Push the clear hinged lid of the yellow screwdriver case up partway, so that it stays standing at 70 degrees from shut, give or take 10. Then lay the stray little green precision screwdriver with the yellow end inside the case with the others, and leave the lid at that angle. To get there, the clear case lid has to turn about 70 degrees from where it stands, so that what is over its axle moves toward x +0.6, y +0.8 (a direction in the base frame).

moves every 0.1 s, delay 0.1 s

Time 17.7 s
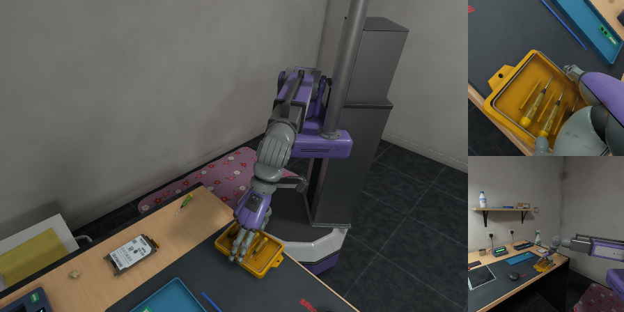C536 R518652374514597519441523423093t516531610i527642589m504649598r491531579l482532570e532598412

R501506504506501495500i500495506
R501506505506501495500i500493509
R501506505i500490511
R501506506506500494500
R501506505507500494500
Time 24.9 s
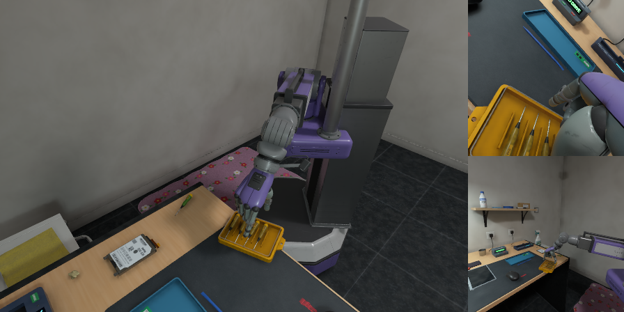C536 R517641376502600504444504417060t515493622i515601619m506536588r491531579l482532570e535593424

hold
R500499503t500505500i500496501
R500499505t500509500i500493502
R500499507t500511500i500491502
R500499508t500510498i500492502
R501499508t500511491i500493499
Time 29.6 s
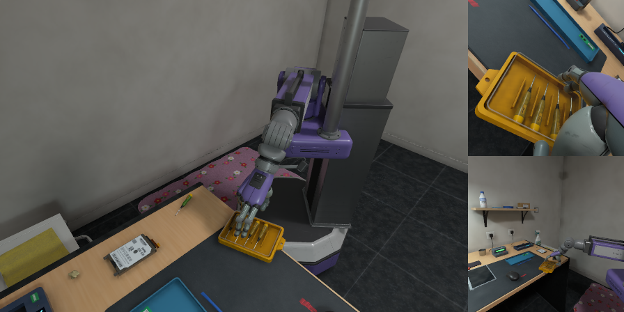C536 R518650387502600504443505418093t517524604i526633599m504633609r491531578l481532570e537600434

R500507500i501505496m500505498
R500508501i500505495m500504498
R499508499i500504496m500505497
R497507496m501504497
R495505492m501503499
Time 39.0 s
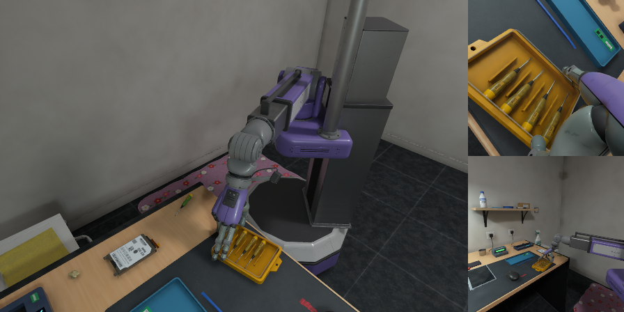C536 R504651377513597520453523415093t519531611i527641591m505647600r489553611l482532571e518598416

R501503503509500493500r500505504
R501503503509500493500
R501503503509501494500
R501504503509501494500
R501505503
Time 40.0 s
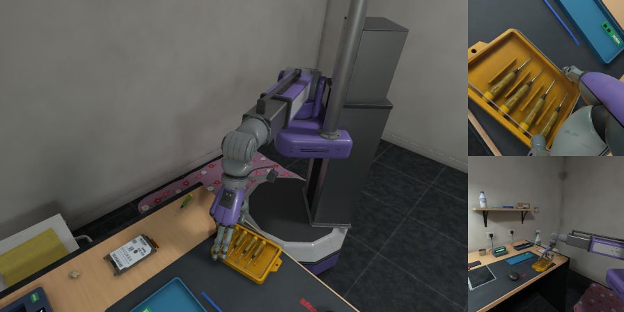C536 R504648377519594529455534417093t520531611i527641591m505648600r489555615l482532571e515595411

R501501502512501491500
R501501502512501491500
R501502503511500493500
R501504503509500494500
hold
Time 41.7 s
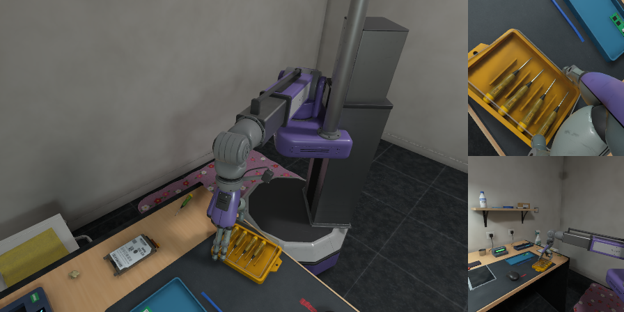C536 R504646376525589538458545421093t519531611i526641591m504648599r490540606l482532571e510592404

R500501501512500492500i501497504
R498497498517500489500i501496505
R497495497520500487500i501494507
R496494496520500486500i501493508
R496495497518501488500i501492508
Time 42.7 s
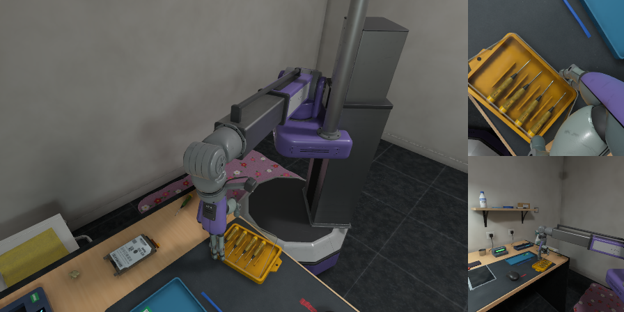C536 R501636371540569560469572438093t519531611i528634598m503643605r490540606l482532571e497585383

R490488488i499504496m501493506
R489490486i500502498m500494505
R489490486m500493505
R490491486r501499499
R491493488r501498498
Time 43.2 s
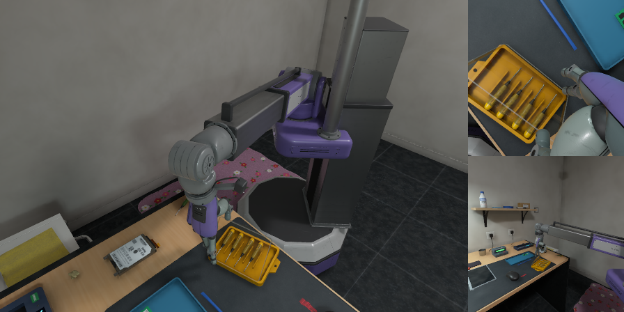C536 R496631365541568561470573439083t519536606i527639593m504630616r490540605l482532571e492580375

R493496492
hold
R499500501
hold
hold
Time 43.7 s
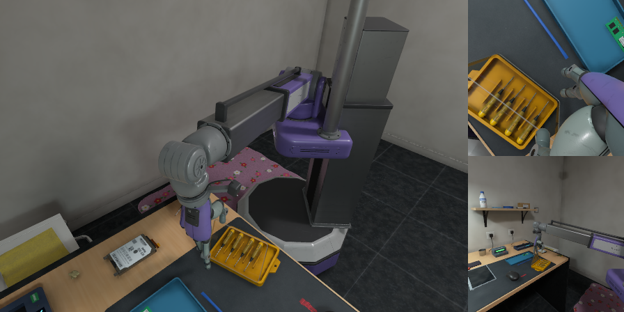C536 R495629362541568561470573439082t520537605i527640593m504629617r491538604l482532571e490579373

Rt497491506
Rt497490508
Rt497487511
Rt497485509
R500499501t497483507
Rt497481505
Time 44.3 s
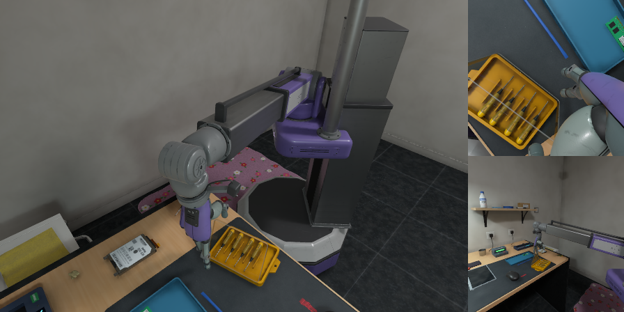C536 R494629362541568561469573439093t515519618i527640593m504628617r491538604l482532571e490579373

Rt498482503
Rt498482501
Rt498484499
hold
hold
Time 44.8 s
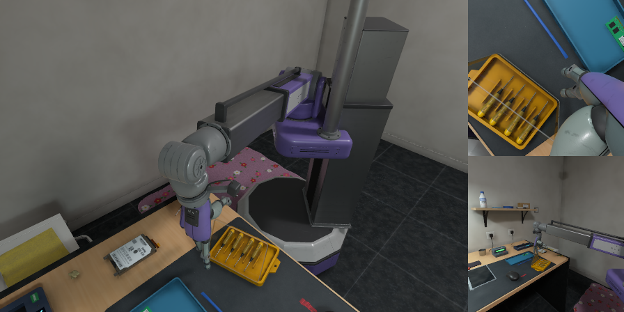C536 R494629362541568561470573439093t512493622i527640593m504628617r491538604l482532571e490579373

hold
R499490502499500501500t500499500
R498481502497500502500
R497472503494500504500
R497471503491500506500
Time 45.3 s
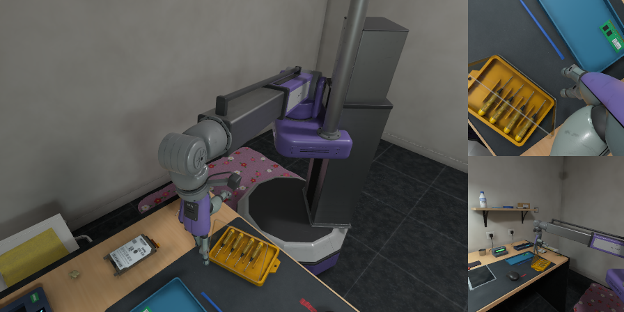C536 R494624362539571559468570437093t511488621i527640593m504628617r491538604l482532571e491573375

R497474503490500506500
R498481503492500505500
R499489502
hold
hold
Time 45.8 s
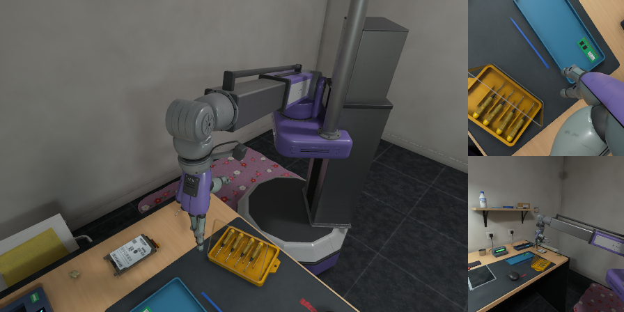C536 R493616363534579551463561430093t511488621i527640593m504628617r491538604l482532571e494565381

hold
Rt504507501i492478520m500453510r501493475
Rt504503501i490463526m501416487
Ri491468520m502421470
Rt501498500m500458464r499500494
Rm500489480
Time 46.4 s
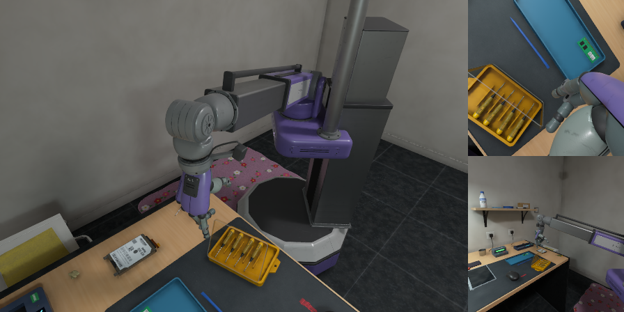C536 R493616363534579551463561430072t515491622i517608617m505550610r492531580l482532571e494565381

Rm501496491
Rm501498495
hold
hold
hold
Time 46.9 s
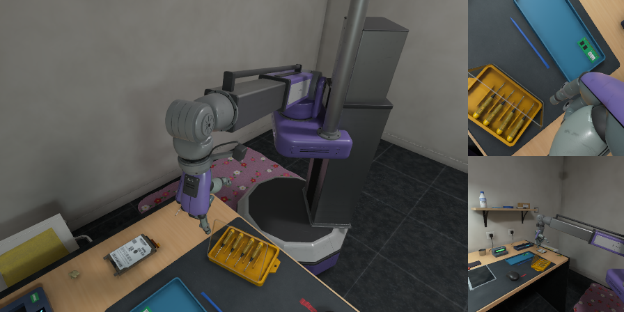C536 R493616363534579551463561430065t515490622i515603618m506537587r491532579l482532571e494565381

hold
R498500503498497501500t500501500i500496501
R496502506496493501500t500505500i499484498
R494504510494489502500t500508500i500480492
R493505513493485502500t500510500i501482486
R491506515491483503500t500509500i502488489
R490507515491482503500t500510494i502490494
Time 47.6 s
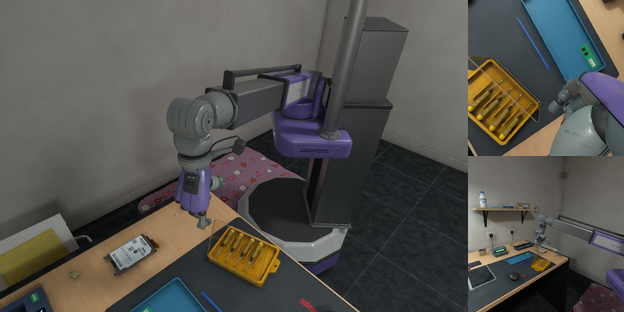C536 R490618366525583549472555421046t515498622i515582611m506537587r491532579l482532571e493567387

R491507515491482503500t500511488i501492499
R491507515491482503500t500510486i500497499
R490507516490482503500t501510490i500497500
R490507516490482502500t501510494
R491507516491481502500t501510496
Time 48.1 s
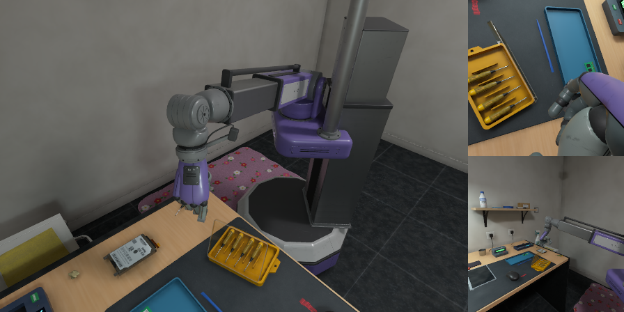C536 R485622372507591540497540409024t516515608i517572605m507537587r491532579l482532571e491571400

R490507516491482503500t501505499i501494498m500499499r500499498l501500499
R491507517491482503500t500499500i500500499m499500500r500500499l501500500
R490507517490482503500t501500499i500501500m500500501
R490507516490482503500t501502499
R490507516491482503500
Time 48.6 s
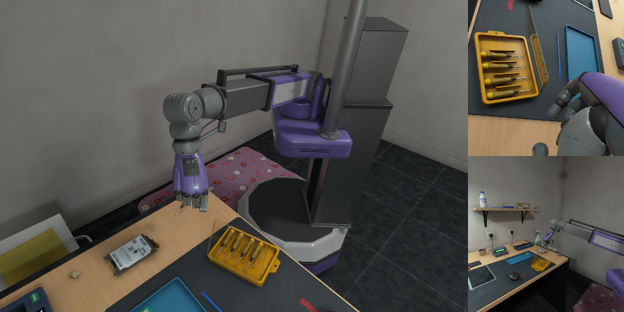C536 R479626380492597524525526407016t517522605i517569605m506536586r491531578l482532570e487576413

R490508516491481502500
R490508516491482502500
R489508517491482503500
R490507517491482503500
R489507517491482503500
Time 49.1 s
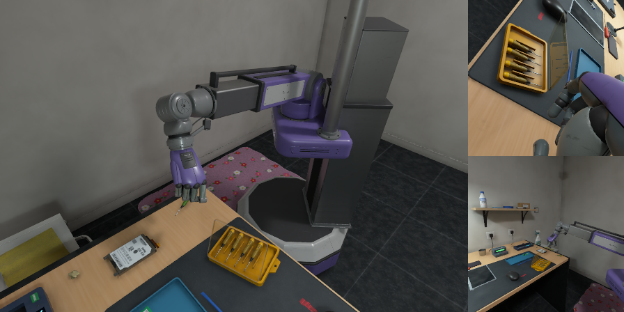C536 R474630386482598504553513416013t517525604i517570605m507536587r491532578l482532570e481581425

R489508516491482502500
R489508517491482503500
R489508516491481503500
R489508516491481503500
R489508516491482502500
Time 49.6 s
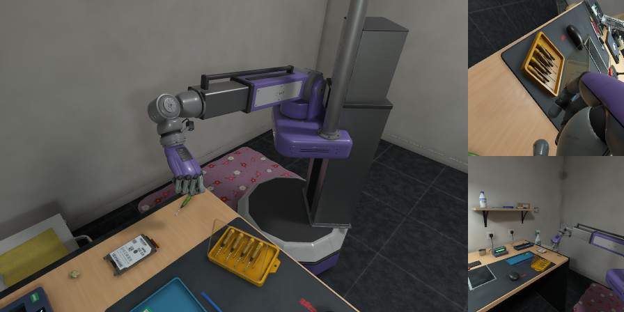C536 R468635394480596480578504438013t518525604i517570605m507536587r491532578l482532570e471589437

R489508516491483502500
R490507515492484502500
R492506512494487502500
R494504508496491502500
R497501504498495501500
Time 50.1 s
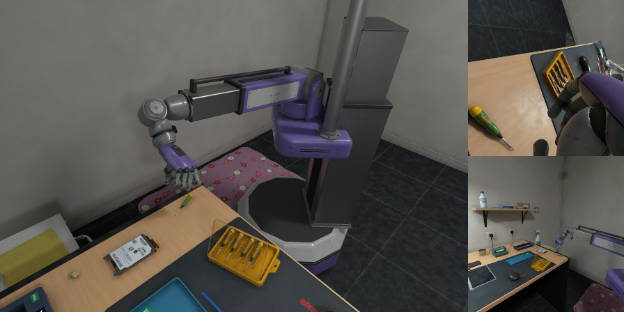C536 R463638400484591462592500461013t518525604i517570605m507536587r491532578l482532570e463594443

R499500502499498500500
hold
hold
hold
R501506505500501500500
R503513508500502500500
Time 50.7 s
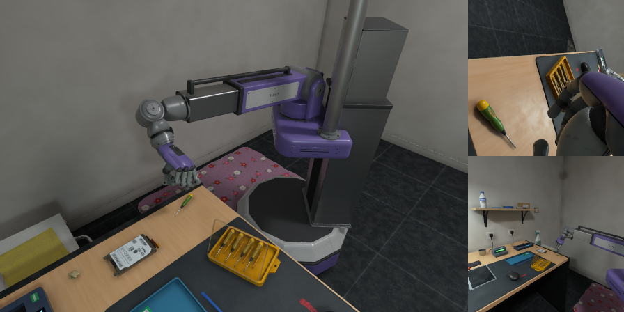C536 R462639401485591460593500464013t518525604i517570605m507536587r491532578l482532570e463595444

R504520512500503500500
R505523513500504500500
R505524512500504500500
R504523509
R502518506
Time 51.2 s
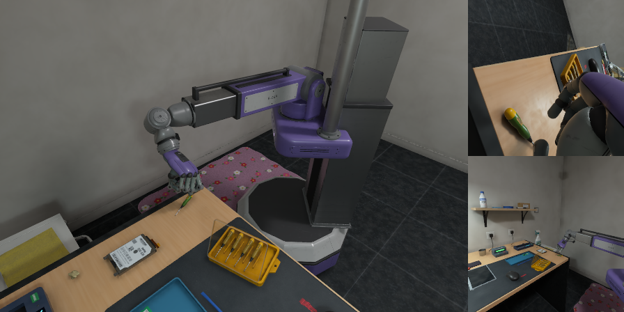C536 R464649405483591461591500459013t518525604i517570605m507536587r491532578l482532570e466603449

R500516503500501500500
R500513501
R500511500
R500506500
hold
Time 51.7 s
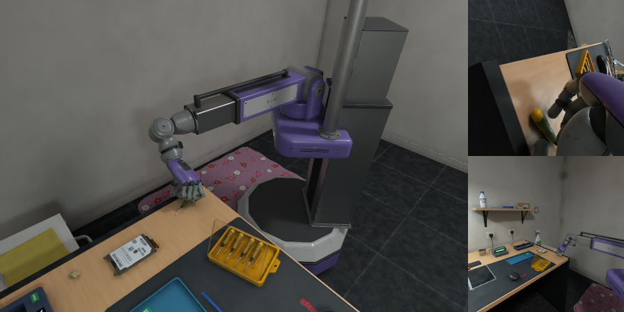C536 R464657406483591461590499457013t518525604i517570605m507536587r491532578l482532570e467610450

Ri500501501
R500501501
hold
Rt500504500i500498501
Rt500505500i500496501
hold
Rt500503500i501496500
Ri501495500
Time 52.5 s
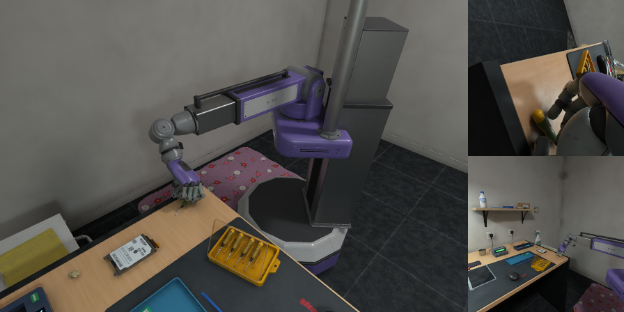C536 R465657406483591461590499457008t518529604i517568605m507536587r491532578l482532570e467610450

Rt500502500
Rt500502500i501495500
Rt500502500i501495500
Rt500502500
Rt500502500i501495500
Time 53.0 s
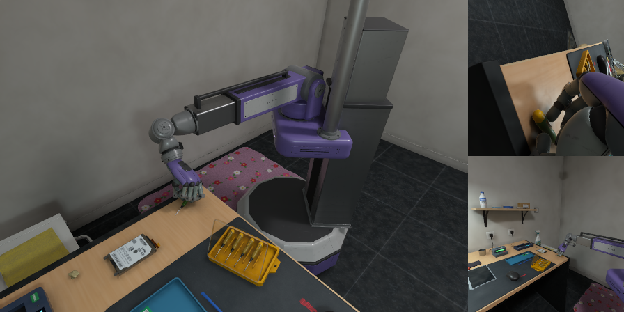C536 R465657406483591461590499457002t517533604i518563605m507536587r491532578l482532570e467610450

Rt500503499i500495499
Rt500503500i500495499
Rt500501500i500499500
Rt500500499i500498499m500500498r500499498l500500499
Rt501502497i501496498m500498496r500499496l501499497
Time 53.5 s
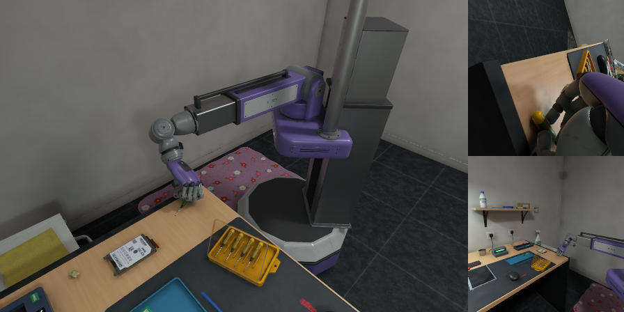C536 R465657406483591462590499457000t517535604i519560604m507536587r491532578l482532570e467610450

Rt501502498m500498496l502499496
Rt501503499m500498496r500499496l502499496
Rt500502499m500498496r500499496l502500496
Rm500498496r500499496l501499496
Rm500499496r500499496l501500497
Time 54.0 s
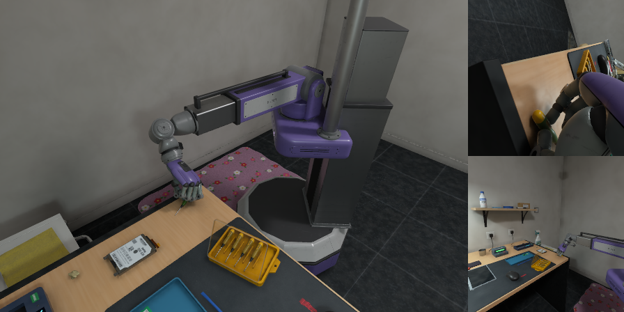C536 R465657406483591462590499457000t518536603i519559603m507534582r492530574l483531565e467610450

Rm500499496r500499496l501500497
hold
R499497501m500500496r500499496l500501498
R499493501
R498486499r500500497
R499481497t499500500i500497499m500501500r500501499l500500502
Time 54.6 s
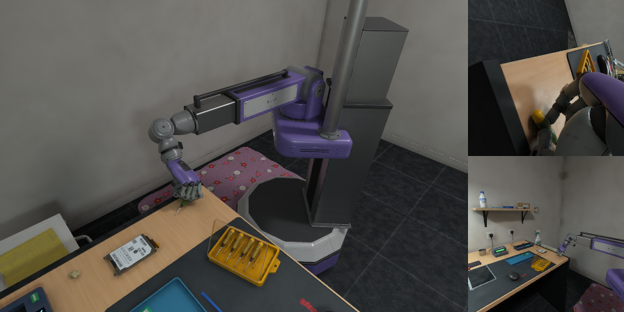C536 R464656407482591462590500457000t518536603i519559604m507533574r492528568l483531559e467609450

R504477490m500501502r500501500l500500503
R511476483m500501503r500501501l500500504
R525483476500501500500t500501499m500500503
R538492471500502500500
R546498469
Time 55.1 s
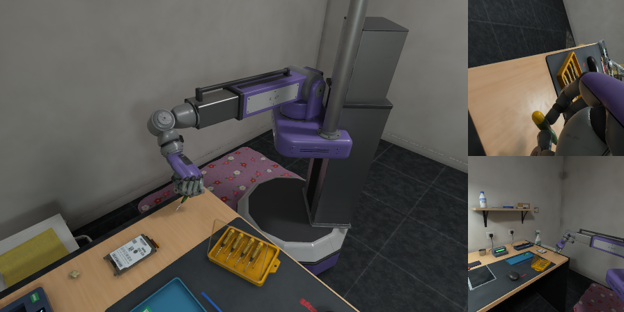C536 R470646399482591462590500457000t518536604i519559604m507533577r492530569l483531562e474600442

R547499469499502500500m500500501r499500500l501500502
R546499469499502500500
R546499469t500502498i501496498m500500499r500500499l501500501
R546499469499501500500t500503498i501495498m500500498r500500497l501500499
R546499469499502500500m500500497r500500496l501500498
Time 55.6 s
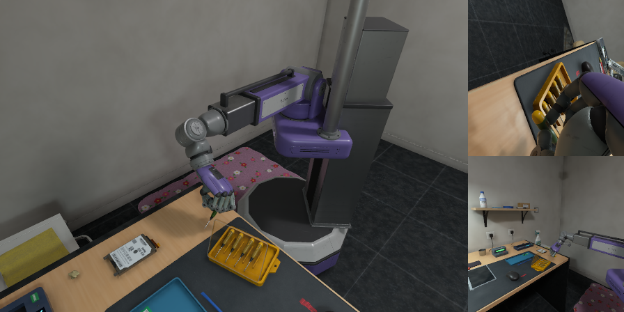C536 R493646383480591463589500454000t518536604i519559604m507533577r492530570l483531563e495600430

R547499469m500500497
R546499469499502500500r500500496l501500499
R544500470t500503498m500500498l501500499
R541500472499502499500
R531500479
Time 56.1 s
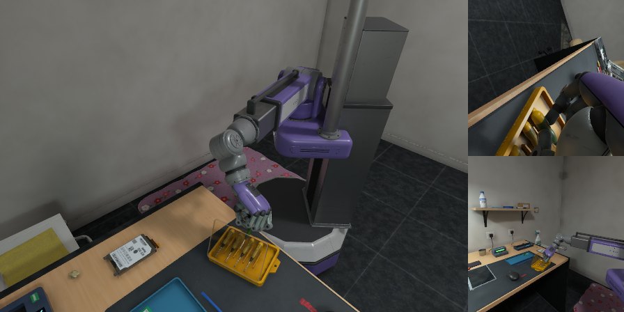C536 R514646369479591463587501451000t518536604i519559604m507533574r492530566l483531560e511600420

R522499486
R511499493
R504499498500500500500t500502499i501497498m500500501r499500499
Rt500501499m500500502r499500501l501500503
Rm500500503r499500502
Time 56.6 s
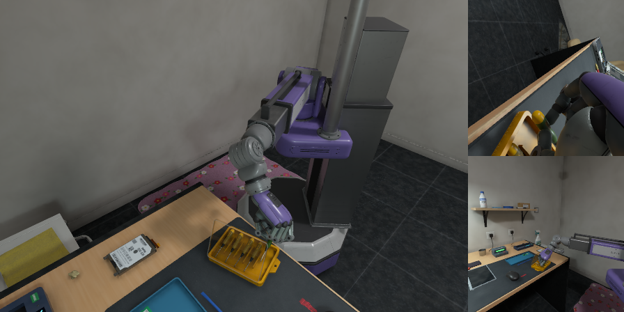C536 R524646362479591464587500450000t518536604i519559604m507533573r492530566l483531559e519600415

Rm500500503r500500502l501501504
R499502499i500497499m500500503r500500501
R497506495
R495510492
R494510492
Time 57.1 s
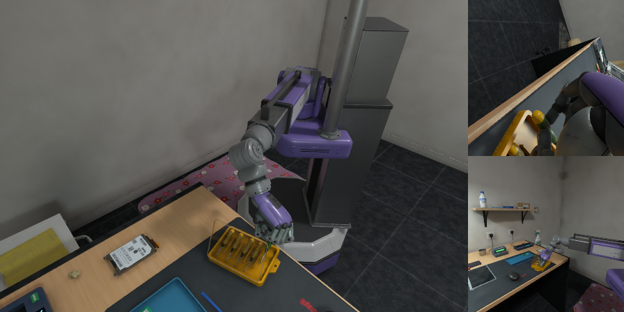C536 R524647361479591464587500450000t518536604i519559604m507533577r492530570l483531562e518601414

R495510493
R496509495
R498509497
R499507499
R499505500
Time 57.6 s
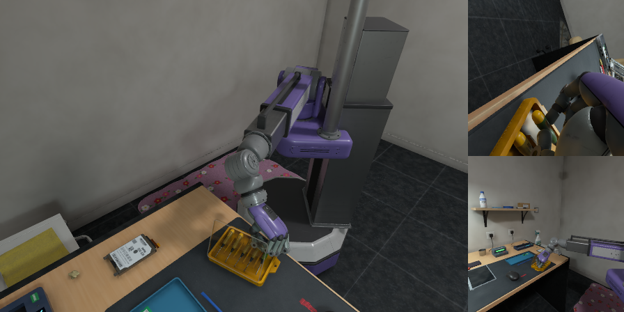C536 R521653357479591464587500450000t518536604i519559604m507533578r492530570l483531562e516606410

R499502500
hold
hold
Ri501495497
Rt501501500m500500499r500500498l501500500
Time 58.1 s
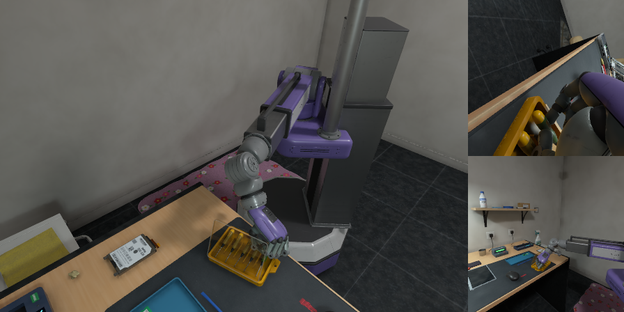C536 R521654357479591464587500450000t517537603i519559605m507533578r492530570l483531562e516607410

Rt500501500i500497499r500500499
Rt500501500i500500501m500500501r500500501l500500501
Rt500499500i500501500m500500501r500500501l500500501
Ri500501500
Rt501498500i500501500r500500499
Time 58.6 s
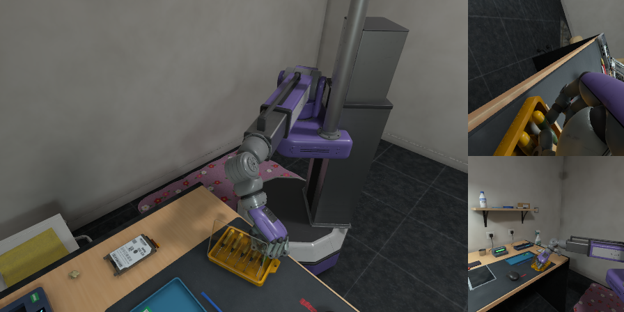C536 R521654357479591464587500450000t517536604i519560605m507533578r492530570l482531563e516607410

Rt501498501i500502500
Rt501497501
hold
Ri500502501
Rt501498501i499502501
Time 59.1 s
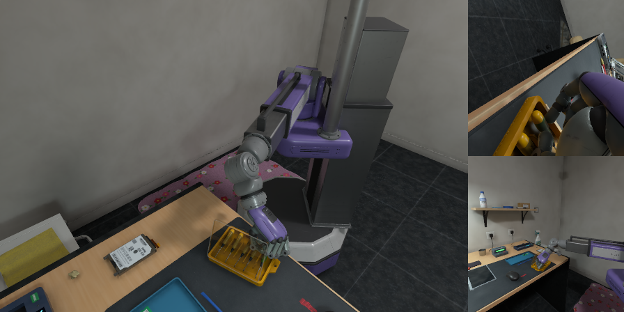C536 R521654357479591464587500450000t517534603i519561604m507533578r492530570l482531563e516607410

Ri499503501
Rt501498501
Rt501498502i499503502
hold
R500500501
R501494502t502498502
R501488503i500503501
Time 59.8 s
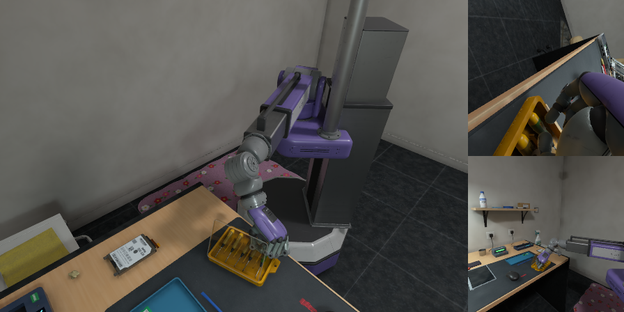C536 R521654357479591464587500450000t517533603i518562605m507533578r492530570l482531563e516606410

R502480506t501499500i500503501
R502475509t499501499i500500499m500501503r499501503l500501502
R501469515i500498499m499502506l500501504
R499462521m499502507r499501503l500502504
R497459526t500501500m500501503r500501503l500501502
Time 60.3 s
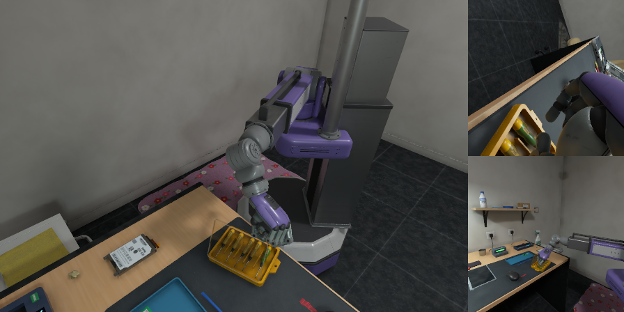C536 R522644361479591463587500450001t517533604i518564605m507534581r492531572l482531565e517599413

R497460526i500499499m500501503r500501503l500501502
R498468520m500501502l500500502
R499477514r500500502l500500504
R498488508
R499495504m500501501r500500501l500500501
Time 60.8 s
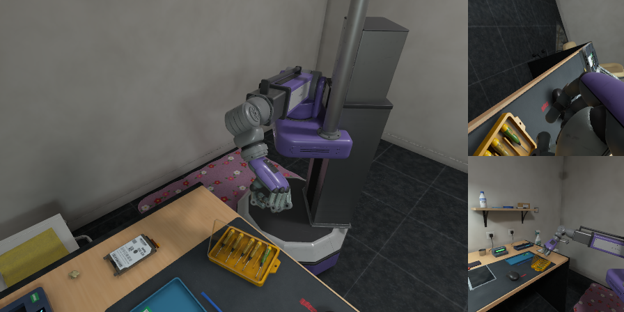C536 R521627371479591463587500450000t517534604i518562604m507536586r491532577l482532569e517585423

Rl501500501
hold
hold
hold
hold
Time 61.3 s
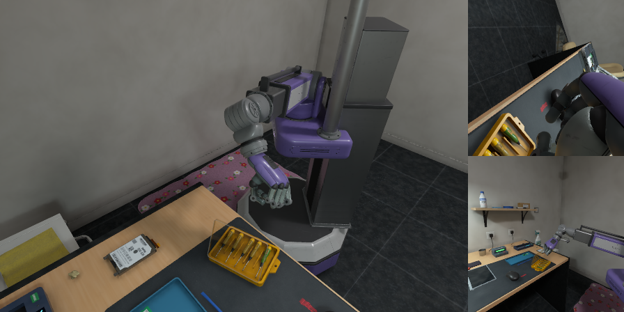C536 R521626372479591464587500450000t517534604i518562604m507536587r491532578l482532570e517584424

hold
hold
hold
hold
